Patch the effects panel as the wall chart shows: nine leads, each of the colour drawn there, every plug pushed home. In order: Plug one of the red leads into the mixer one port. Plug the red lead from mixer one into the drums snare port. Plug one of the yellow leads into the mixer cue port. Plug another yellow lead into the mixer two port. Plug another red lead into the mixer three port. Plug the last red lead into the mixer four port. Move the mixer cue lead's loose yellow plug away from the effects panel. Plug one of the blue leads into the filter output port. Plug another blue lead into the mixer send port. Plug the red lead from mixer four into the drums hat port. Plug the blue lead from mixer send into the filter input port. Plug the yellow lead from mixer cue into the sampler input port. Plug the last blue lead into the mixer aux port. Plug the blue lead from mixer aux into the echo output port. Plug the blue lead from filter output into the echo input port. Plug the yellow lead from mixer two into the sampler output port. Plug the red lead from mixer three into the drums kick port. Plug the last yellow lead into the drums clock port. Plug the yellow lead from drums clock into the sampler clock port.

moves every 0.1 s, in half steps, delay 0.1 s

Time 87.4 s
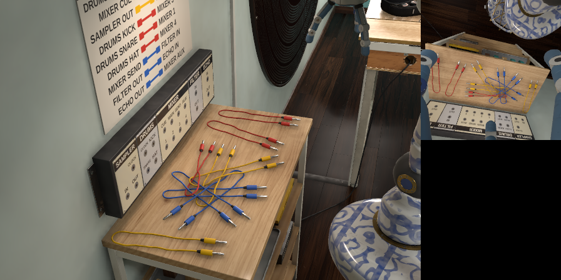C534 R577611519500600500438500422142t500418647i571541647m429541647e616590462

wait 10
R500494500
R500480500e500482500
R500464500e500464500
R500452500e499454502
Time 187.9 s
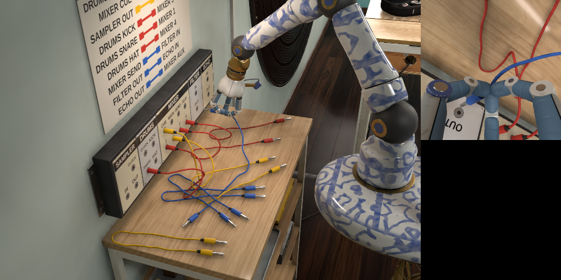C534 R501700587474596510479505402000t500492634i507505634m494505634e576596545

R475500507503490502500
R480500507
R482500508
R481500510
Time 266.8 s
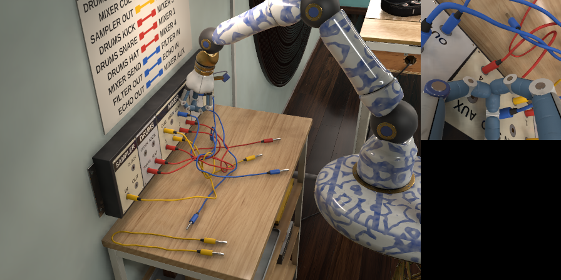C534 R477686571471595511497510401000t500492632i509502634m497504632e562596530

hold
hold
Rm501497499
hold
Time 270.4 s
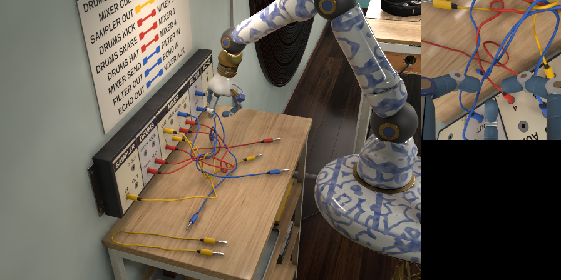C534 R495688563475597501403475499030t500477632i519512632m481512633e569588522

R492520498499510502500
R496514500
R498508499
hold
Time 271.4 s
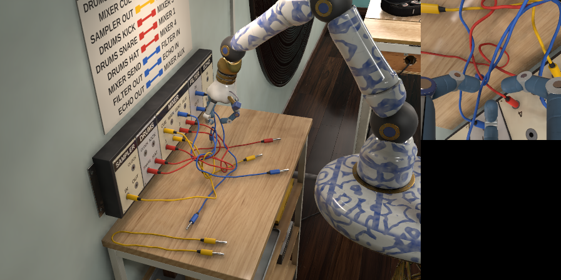C534 R494693562474597502404474505030t500477632i519512632m481512633e567590522

R494526494507478499500
R494528494505482498500
R493524496503488499500
R495516497
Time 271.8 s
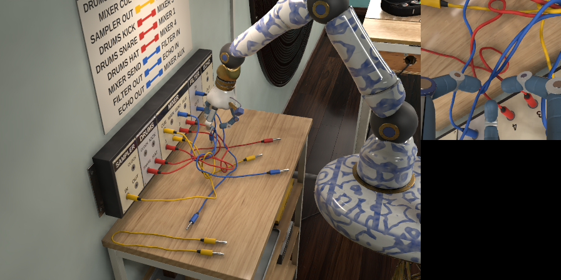C534 R493698561474597502404475491030t500477632i519512632m481512633e565591523

R497510501
hold
hold
hold
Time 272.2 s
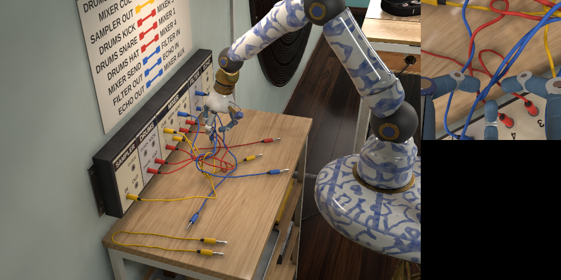C534 R492700561474597502404475489030t500477632i519512632m481512633e564592524

Rt500504500i498498500m503498500
Rt500506500i496497500m504497500
Rm504497500
Rt500504500i496498500m505497500
Rt500503500i496498500m505497500
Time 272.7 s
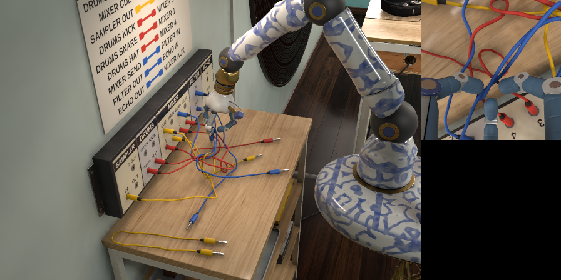C534 R492700561474597502404475489021t500482632i516509633m484509633e564592524

Rt500503500i496498500m505497500
Rt500504500i496497500m505497499
Rt500504500i496497500m505497499
Rt500504500i496497500m505497500
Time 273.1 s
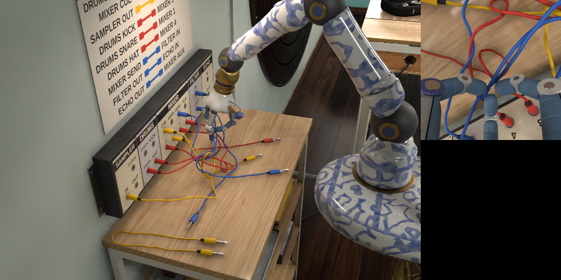C534 R492700561474597502404475489011t500486633i512507633m490506633e564592524

Rt500505500i495498500
Rt500505500i495498500m505497500
Rt500506499i495497499m502499498
Rt500501499i494496499
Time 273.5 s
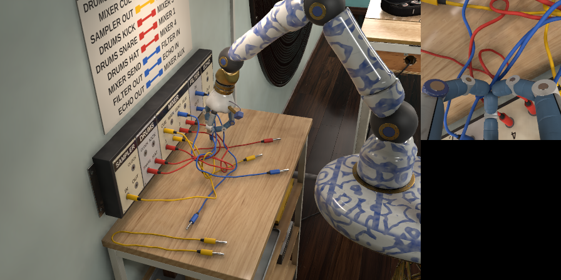C534 R492700561474597502404475489004t500489634i508505634m492505635e564592524

Rt500504497i496497497m506496496
Rt500507495i492495493m510493493
Rt500511492i488494489m513492490
Rt500512491i487493488m513492489
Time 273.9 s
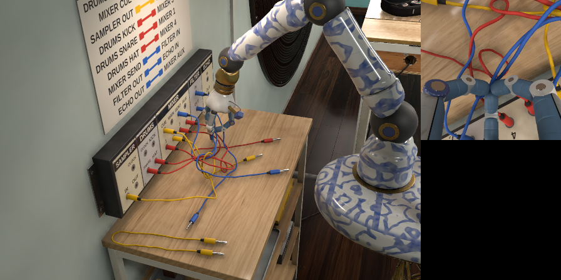C534 R492700561474597502404475489003t500489635i508504635m493505634e564592524

Rt500511492i487493489
hold
hold
hold
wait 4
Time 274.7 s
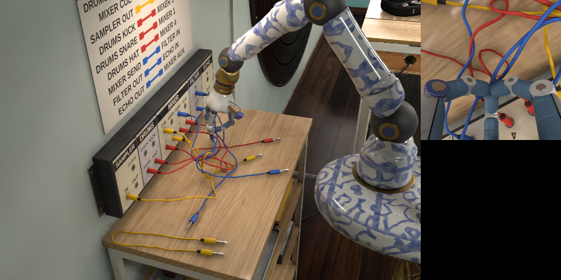C534 R492700561474597502404475489002t500490634i507504634m493505634e564592524

hold
R501498498
R501494498
R503488499
R503476499
R505468498
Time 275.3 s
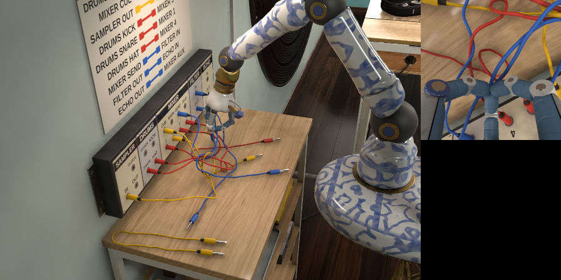C534 R492699561474597502404475489002t500490634i507504634m493505634e564592524

R505470498
R503476499
R501486498
R500494500
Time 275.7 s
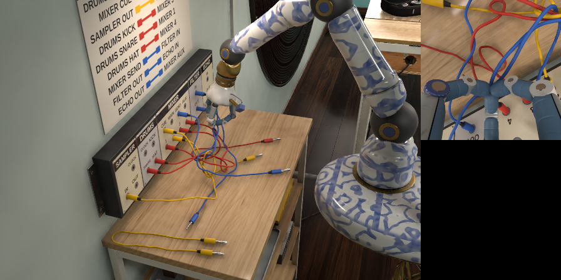C534 R493693560474597502404475489001t500490634i507504634m493505634e567590522

hold
hold
hold
hold
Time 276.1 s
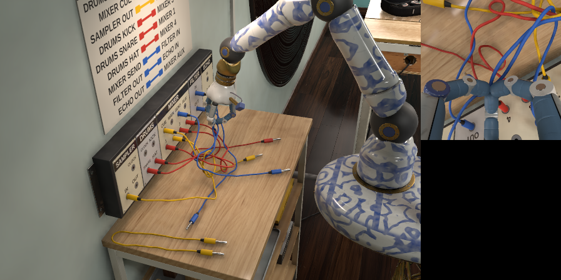C534 R493693560474597502404475489001t500490634i507504634m493505634e567589522

hold
R502494501
R503488499
R504476500
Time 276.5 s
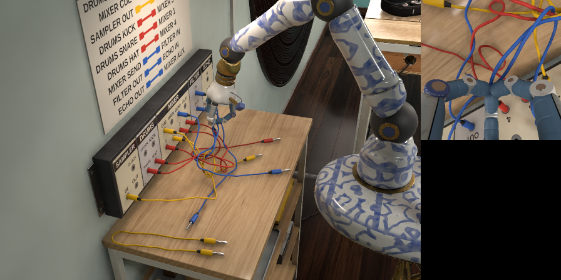C534 R493692560474597502404475489001t500490634i507504634m493505634e567589522

R506468501
R508462502
R509464500
R506472501
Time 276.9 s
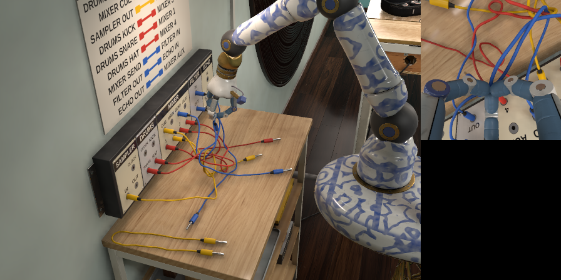C534 R494686561474597502404475489001t500490634i507504633m494505634e570587520

R504482500
R502492501
hold
hold
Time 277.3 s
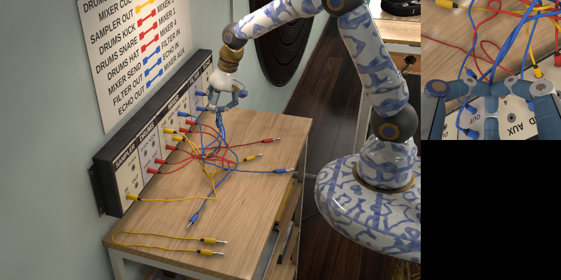C534 R495682561474597502404475489001t500491634i507504633m494505634e572586519

hold
hold
hold
hold
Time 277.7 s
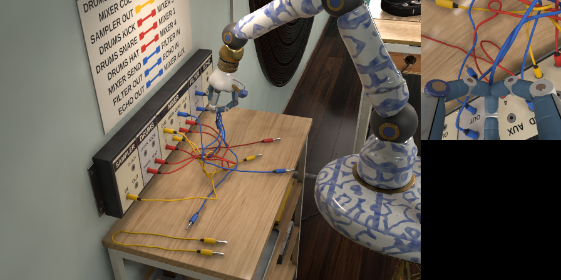C534 R495682561474597502404475489001t500491634i507504633m494505634e572586519

hold
hold
R500492500
R499482502
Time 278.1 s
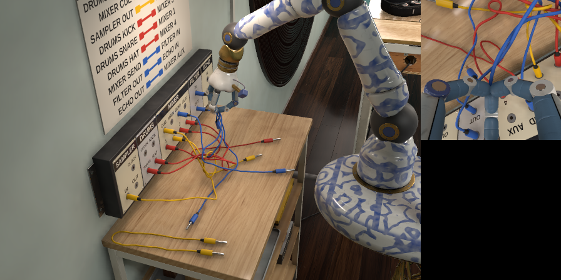C534 R495682561474597502404475489001t500491634i507504633m494505634e572586519

R501466503
R502454505
R507444504500502500500
R514442503498506499500
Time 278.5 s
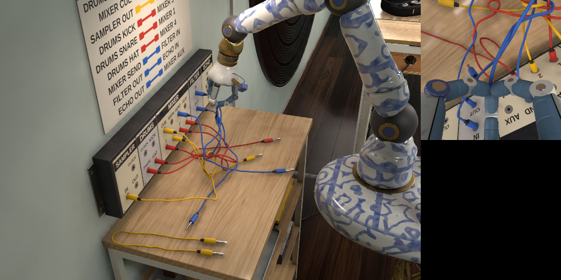C534 R495676561474597502404475489001t500491634i507504633m494505634e574585518

R524444502498516495500
R534450501499526490500
R543462497497538485500
R553476496494550483500
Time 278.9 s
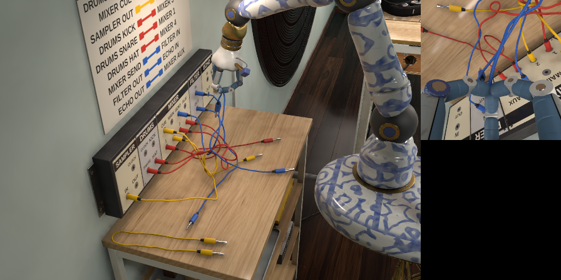C534 R500665562478597504403478499001t500491634i507504633m494505634e579582515

R556488495492556482500
R558498496490556481500
R551504495491550483500
R542508494490544485500
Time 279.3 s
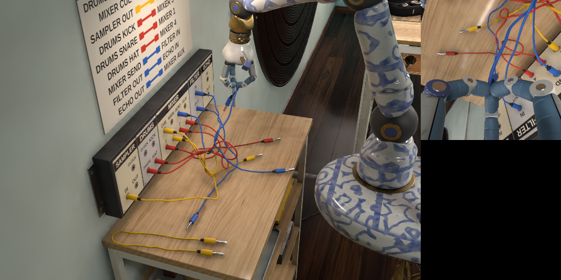C534 R512662561491600505407490536001t500491634i507504633m494505634e582581512

R530508496493532489500
R517506498495520493500
hold
R504500500498502499500
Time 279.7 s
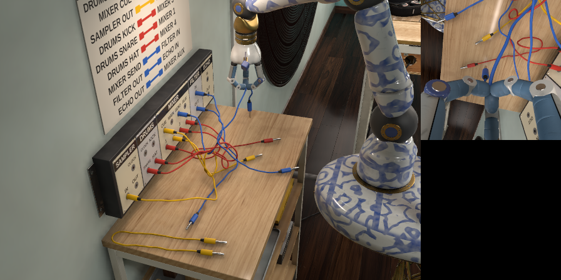C534 R519663560500600501419499558000t500491634i507504633m494505633e582581512

hold
hold
hold
hold
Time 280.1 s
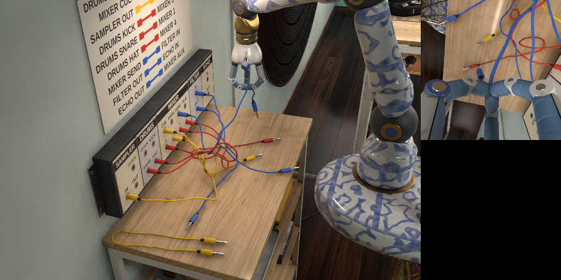C534 R519663560500600500419500559000t500491634i507504633m494505633e582581512

hold
hold
hold
hold
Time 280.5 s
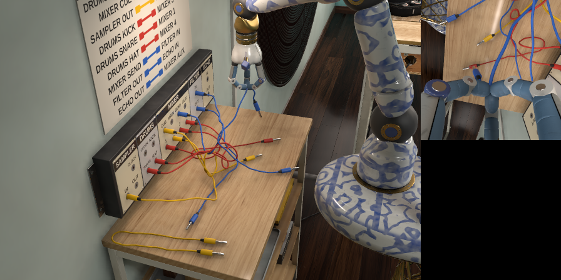C534 R519663560500600500419500559000t500491634i507504633m494505633e582581512

hold
hold
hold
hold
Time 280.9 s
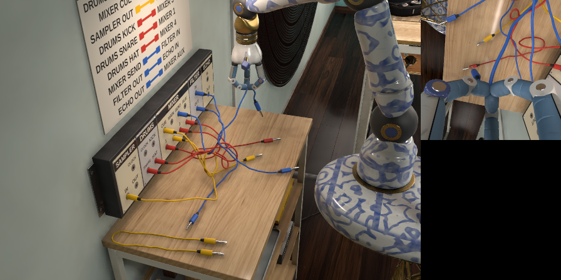C534 R519663560500600500419500559000t500491634i507504633m494505633e582581512

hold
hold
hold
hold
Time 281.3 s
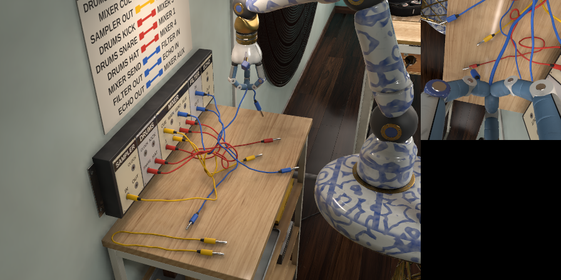C534 R519663560500600500419500559000t500491634i507504633m494505633e582581512

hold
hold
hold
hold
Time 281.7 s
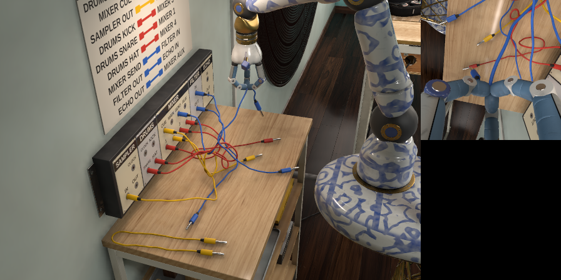C534 R519663560500600500419500559000t500491634i507504633m494505633e582581512

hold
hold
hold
R500506500500502500500
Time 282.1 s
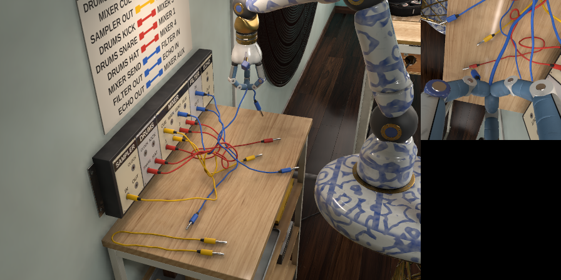C534 R519663560500600500419500559000t500491634i507504633m494505633e582581512

R502516501500504500500
R503528502500506500500
R505538503500508500500
R505550503500510500500
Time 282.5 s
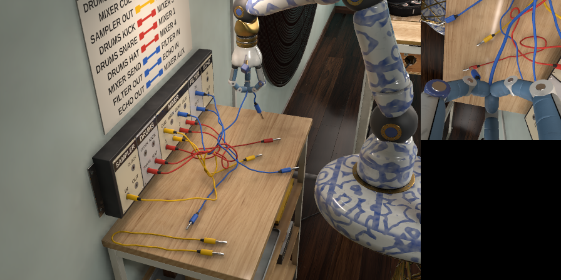C534 R520666560500600500421500561000t500491634i507504633m494505633e581581513

R505558503500510500500
R503564502500510500500
R503566502502510501500
R502568501502508501500
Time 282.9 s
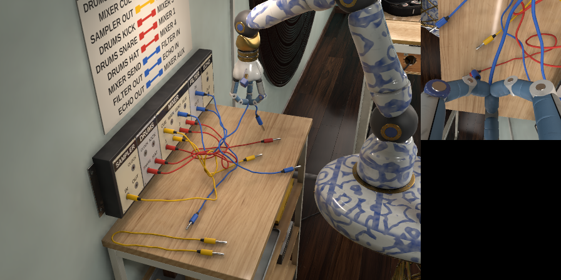C534 R520678561500600500425501566000t500491634i507504633m494505633e578582514

R499566502500506500500
R495562502e467516509
R491554500e468516507
R488544498
